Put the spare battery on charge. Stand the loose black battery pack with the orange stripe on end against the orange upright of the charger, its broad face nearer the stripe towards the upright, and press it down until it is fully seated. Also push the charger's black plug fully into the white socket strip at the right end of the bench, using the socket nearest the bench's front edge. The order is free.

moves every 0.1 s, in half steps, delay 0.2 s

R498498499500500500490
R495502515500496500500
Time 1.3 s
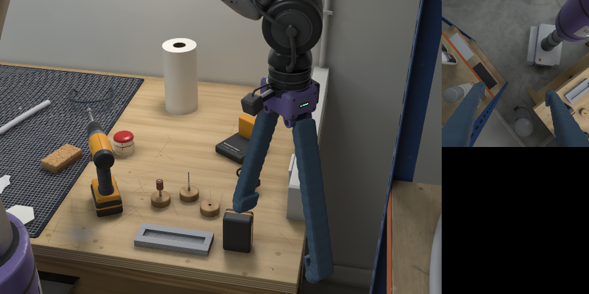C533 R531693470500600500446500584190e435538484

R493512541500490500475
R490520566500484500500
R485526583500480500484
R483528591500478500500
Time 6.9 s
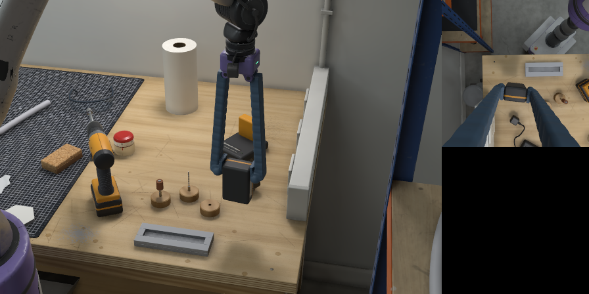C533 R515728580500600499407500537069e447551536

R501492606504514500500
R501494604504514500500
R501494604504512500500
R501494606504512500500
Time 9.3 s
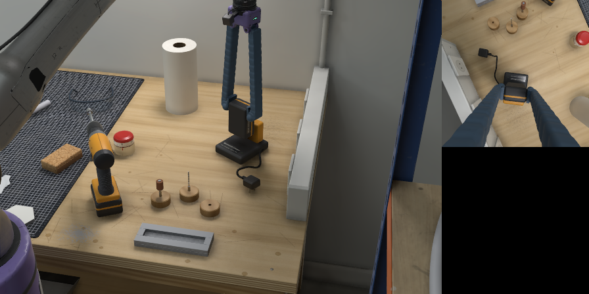C533 R519742667499600500427500568069e456598588

R502530501
R500528500
R498526499
R498536499
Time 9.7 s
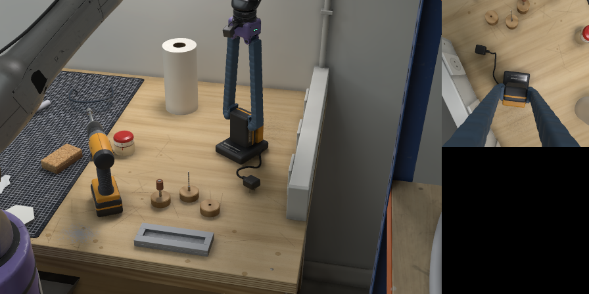C533 R520748668500600500427500569069e457601589

R498546499
R498554499
R498554499500500500500
hold
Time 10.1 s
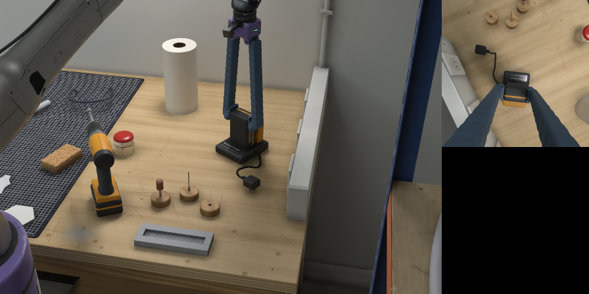C533 R520748668500600500427500569069e458602590

hold
R498526499
R499504497500500500525
R497498497
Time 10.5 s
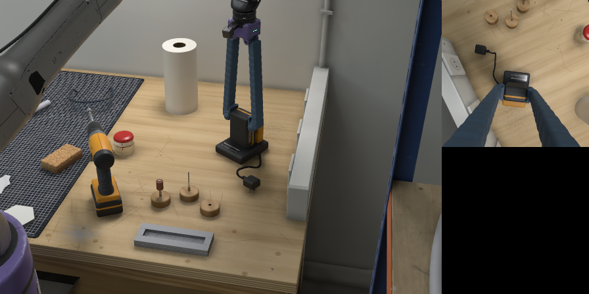C533 R520748668501600501427500569069e457601589

hold
R498494499
hold
hold
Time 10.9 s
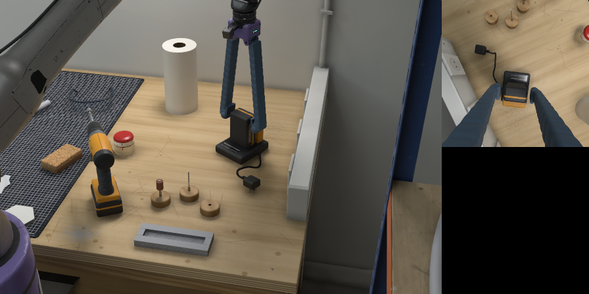C533 R520749668501600501427500569094e457600589

hold
hold
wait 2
R497466497500502500500
R499438493499504502497
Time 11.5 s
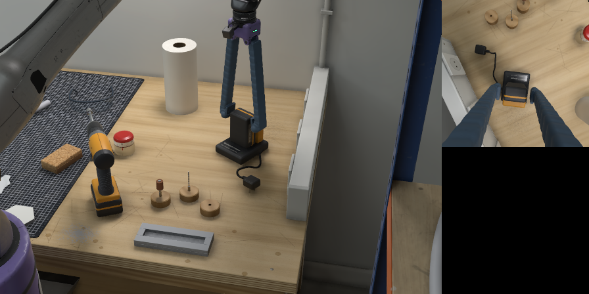C533 R520748668501600501427500569094e457600589

R501432474499514506500
R503452455500528511489
R504474447501534513500
R503486444501534513494
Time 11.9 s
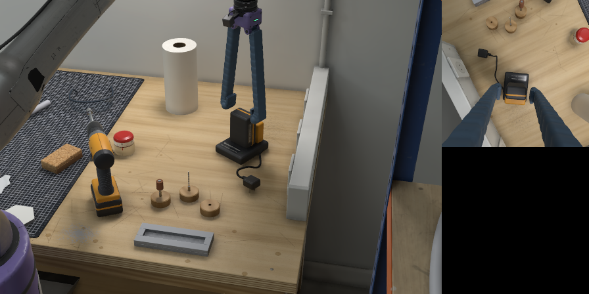C533 R520738664498600501433498574086e458594584

R501494444500536515500
R503498444498536514494
R505498445498534514500
R502496446499534513494
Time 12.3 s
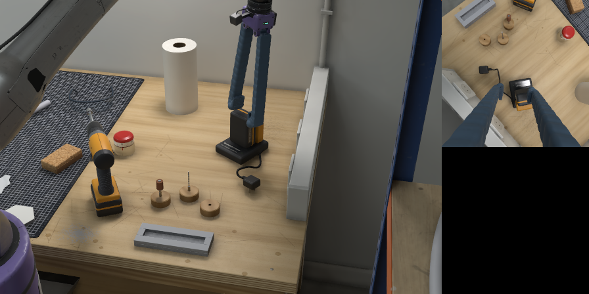C533 R522736652488599503456492590071e464591576

R504494443499536513500
R504496443501536513495
R502496446501534513500
R505496445498534514500
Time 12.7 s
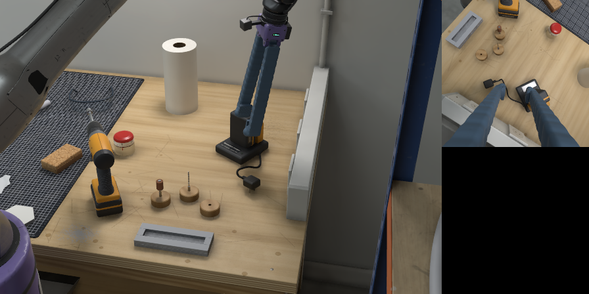C533 R523736640480598507483489598060e469588566

R504498447498534514500
R502504451499534513500
R503506455499536513500
R500510461499536513500
